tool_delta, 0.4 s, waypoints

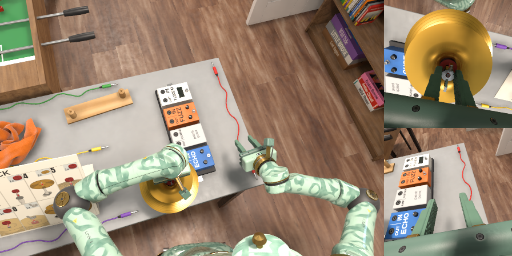R 267 1015 360, -28 57 77, 94 0 35, 40. L 14 1011 225, 0 100 0, -96 0 -29, 21. Base. Camera 1204, 8 93 37, 100 -8 0

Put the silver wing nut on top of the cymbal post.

L500500505500500500479 B500500500
